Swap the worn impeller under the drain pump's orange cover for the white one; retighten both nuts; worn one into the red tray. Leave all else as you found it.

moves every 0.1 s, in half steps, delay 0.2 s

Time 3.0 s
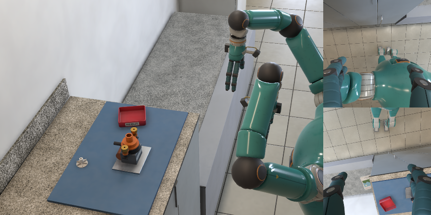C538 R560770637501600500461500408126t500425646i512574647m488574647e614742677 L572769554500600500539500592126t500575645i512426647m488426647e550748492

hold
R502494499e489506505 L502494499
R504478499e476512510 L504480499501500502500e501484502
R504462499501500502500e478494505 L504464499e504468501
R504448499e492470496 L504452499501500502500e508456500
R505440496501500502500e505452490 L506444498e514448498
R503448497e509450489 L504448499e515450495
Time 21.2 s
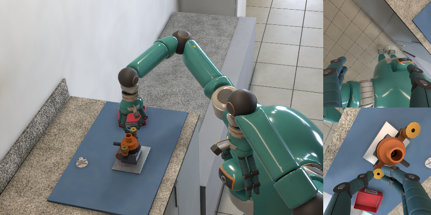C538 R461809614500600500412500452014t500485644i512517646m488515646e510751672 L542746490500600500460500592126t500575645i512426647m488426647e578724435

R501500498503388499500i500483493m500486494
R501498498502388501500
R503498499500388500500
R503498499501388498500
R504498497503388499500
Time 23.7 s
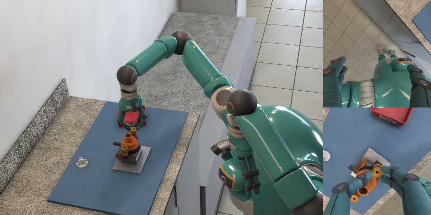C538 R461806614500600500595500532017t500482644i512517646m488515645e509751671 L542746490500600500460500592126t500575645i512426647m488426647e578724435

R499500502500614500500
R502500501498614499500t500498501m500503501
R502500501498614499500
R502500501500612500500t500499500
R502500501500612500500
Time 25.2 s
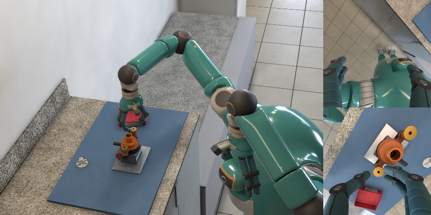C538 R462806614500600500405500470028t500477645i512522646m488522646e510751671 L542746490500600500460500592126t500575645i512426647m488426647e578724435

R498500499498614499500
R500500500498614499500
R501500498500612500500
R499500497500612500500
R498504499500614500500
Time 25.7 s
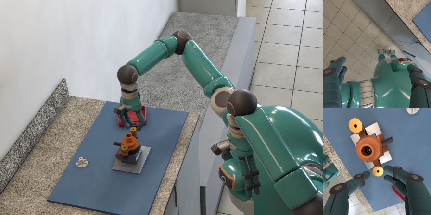C538 R461806614500600500427500569028t500477645i512522646m488522646e509751671 L542746490500600500460500592126t500575645i512426647m488426647e578724435

R497508501500606500500
R500508500499566502500
R500504500499524502500
R500500500500504500500
hold
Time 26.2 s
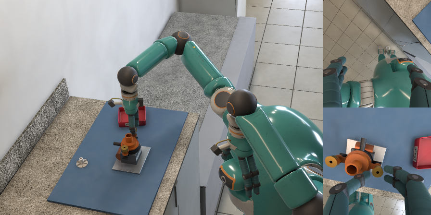C538 R461807614500600500500500600028t500477645i512522646m488522646e509752671 L542746490500600500460500592126t500575645i512426647m488426647e578724435

hold
R500506500t500504500i500497500m500497500
R500512500t500505500i500496500m500496500
R500510500500490500500m500496500
R500502500500476500500t500505500i500496500m500496500
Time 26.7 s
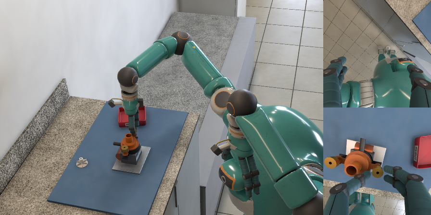C538 R461808614500600500501500600027t500477645i512522646m488522646e509752671 L542746490500600500460500592126t500575645i512426647m488426647e578724435

R500500500500442500500t500499500i500496500m500496500
R502500501500408500500t500505498i500498499m500497499
R502500501500392500500t500516493i500489496m500489496
R500500500502388501500t500526487i500481492m500482492
R500498500502388501500t500525487i500479491m500482492
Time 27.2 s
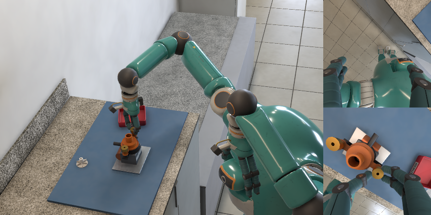C538 R461809614500600500451500587018t500482645i512518646m488516646e509752671 L542746490500600500460500592126t500575645i512426647m488426647e578724435

R500498500500388500500t500524488
R500498500500388500500t500522489i500480492m500483493
R500498500500388500500
R500498500500388500500t500521490i500481492m500484493
R500498500500388500500
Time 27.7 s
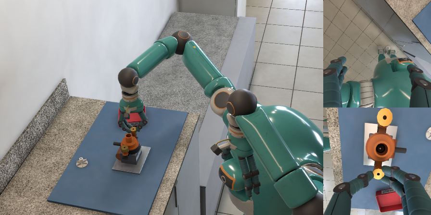C538 R462809614500600500400500502014t500485644i512517646m488514645e509752671 L542746490500600500460500592126t500575645i512426647m488426647e578724435

R500496500502388501500m500484494
R501496498502388501500t500520491i500482493
R501496498500388500500
R501498498501386498500
R501498498503386499500t500518492i500484493m500486494
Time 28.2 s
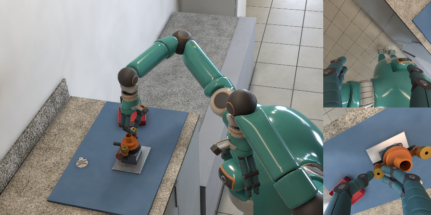C538 R461809615500600500447499415013t500485644i512517646m488514646e510751672 L542746490500600500460500592126t500575645i512426647m488426647e578724435

R501496498502388501500t500517493i500485494m500487495
R503496499502388501500t500516493i500486494m500488495
R503498499502388501500t500515493m500490495
R503496499503388499500t500515494i500487495m500490496
R503496499503388499500t500514494i500488496
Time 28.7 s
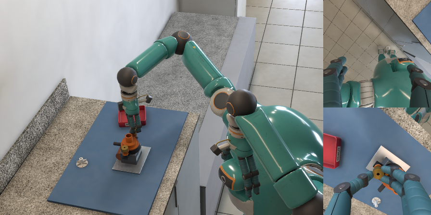C538 R460809614500600500547500412014t500484645i512517646m488514646e509752671 L542746490500600500460500592126t500575645i512426647m488426647e578724435

R503496499502388501500
R503496499500388500500m500491496
R502496501500388500500t500514494
R502496501502388501500
R503496502502388501500t500513495i500489496
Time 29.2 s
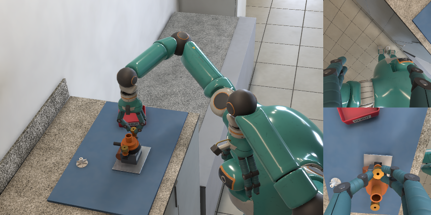C538 R460809614500600499600500495014t500484645i512517646m488514646e509752671 L542746490500600500460500592126t500575645i512426647m488426647e578724435

R503496502502396501500
R502494501502434501500
Rm500492497
R501496503500496500500
hold
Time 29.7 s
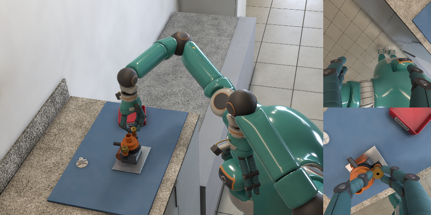C538 R461809613500600500572500569015t500484645i512517646m488514646e509752671 L542746490500600500460500592126t500575645i512426647m488426647e578724435

Rt500513495m500493497
Rt500510496i500492497m500494498
R501494503t500503499i500497499m500498499
R501492503501508498500t500499500i500501500m500501500
R499486502500548500500t500498500i500502500m500502500
R499482502500590500500t500498500i500504500m500503500
R501490503500610500500t500496500i500505500m500505500
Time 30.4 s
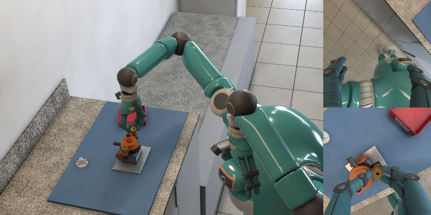C538 R461808614500600500573500568017t500482646i512517646m488515646e509752671 L542746490500600500460500592126t500575645i512426647m488426647e578724435

R499498502498612499500t500496500m500505500
R499500502498612499500m500504500
R502500501500614500500t500498500m500503501
R502500501500614500500
R502500501498614499500
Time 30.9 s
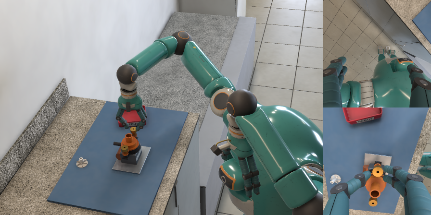C538 R460806614500600500600500491026t500478646i512522646m488520646e509752671 L542746490500600500460500592126t500575645i512426647m488426647e578724435

R502500501498614499500
R502500501498612499500
R502500501498612499500
R502500501500614500500
R501500498500614500500
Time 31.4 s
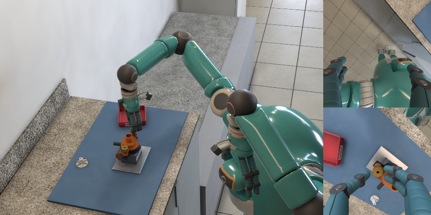C538 R461806614500600500531500405029t500476646i512522646m488522647e509751671 L542746490500600500460500592126t500575645i512426647m488426647e578724435

R501500498498614499500
R501500498498614499500
R503500499500614500500
R501500498500612500500
R501500498498612499500
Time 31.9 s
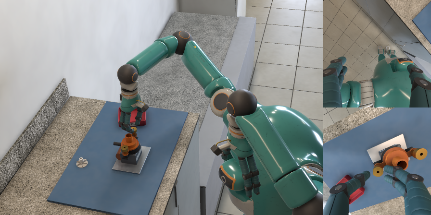C538 R461806614500600500432500426029t500476646i512522646m488522647e509752671 L542746490500600500460500592126t500575645i512426647m488426647e578724435

R500500500498614499500
R500500500500614500500
R499500497500614500500
R499500497499614502500
R498500499499614502500
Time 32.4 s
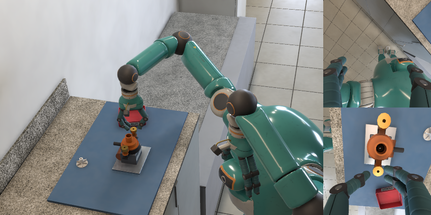C538 R462806614500600500403500522029t500476646i512522646m488522647e509752671 L542746490500600500460500592126t500575645i512426647m488426647e578724435

R498500499498612499500
R498504499498612499500
R498508499500606500500
R500508500500568500500
hold
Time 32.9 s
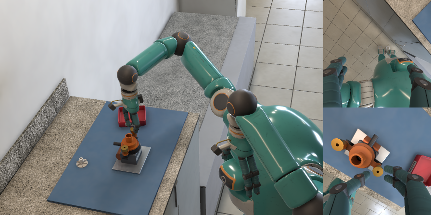C538 R461806614500600500471500596029t500476646i512522646m488522647e508752671 L542746490500600500460500592126t500575645i512426647m488426647e578724435

hold
hold
R500506500500500500500t500506500i500496500m500495500
R500510500500498500500
R500508500500490500500t500506500i500496500m500494500
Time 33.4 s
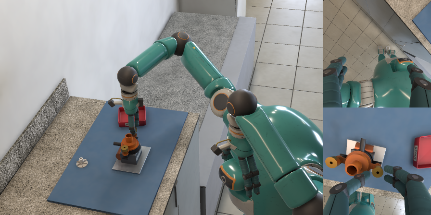C538 R461807614500600500501500600029t500477646i512522646m488522647e508753671 L542746490500600500460500592126t500575645i512426647m488426647e578724435

R500502500500476500500t500504500i500496500m500496500
R500500500500442500500t500501499i500500501m500499499
R502500501500408500500t500509496i500494498m500494497
R502500501502392501500t500517492i500488495m500488495
R501500503502388501500t500514495i500490496m500491497
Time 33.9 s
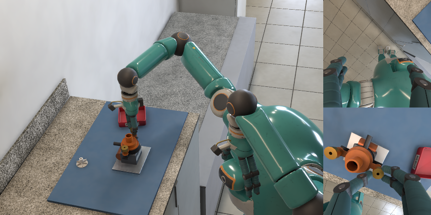C538 R461809613500600500469500595018t500482646i512519647m488516646e508753671 L542746490500600500460500592126t500575645i512426647m488426647e578724435

R501498503500388500500t500513495m500491497
R501498503500388500500t500513495i500491497m500490497
R499498502500388500500t500514494i500490496m500489496
R499498502502388501500
R499498502502388501500
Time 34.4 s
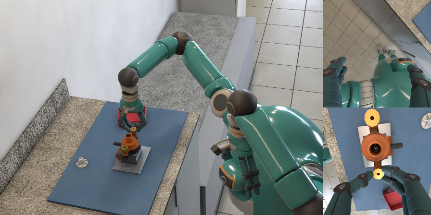C538 R462809614500600500403500522015t500484645i512517646m488515646e509752671 L542746490500600500460500592126t500575645i512426647m488426647e578724435

R500498500500388500500
R500498500500388500500
R500498500500388500500
R500498500502388501500t500515494i500489496
R501498498502388501500t500516493i500488495m500488495
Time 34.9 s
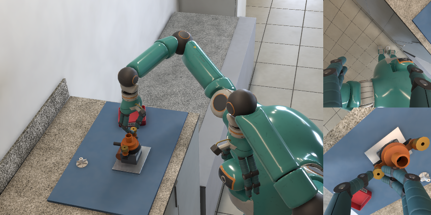C538 R461809615500600500424500435015t500484645i512517646m488515646e510752672 L542746490500600500460500592126t500575645i512426647m488426647e578724435

R501498498503388499500
R501496498501388498500i500489496
R501496498500388500500t500515494m500488496
R503496499502388501500
R503496499502388501500
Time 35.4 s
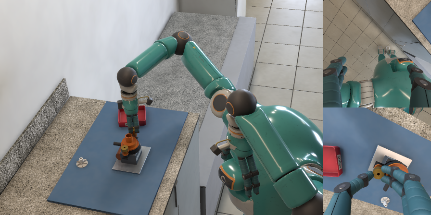C538 R460809614500600500527500404014t500485645i512517646m488515646e509752671 L542746490500600500460500592126t500575645i512426647m488426647e578724435

R503496499503386499500
R503496499503388499500t500514494m500490496
R503496499500388500500i500491497
R504496500500388500500t500513494m500491496
R504496500502388501500m500491497
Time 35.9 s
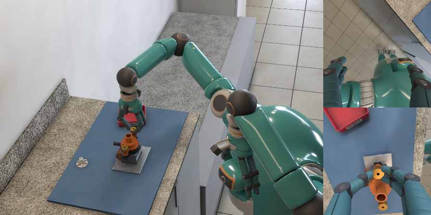C538 R460808614500600500597500475015t500484645i512516646m488515646e508753671 L542746490500600500460500592126t500575645i512426647m488426647e578724435

R503496502502388501500i500492497m500492497
R502494501502396501500e499494497
R502494501502434501500
hold
hold
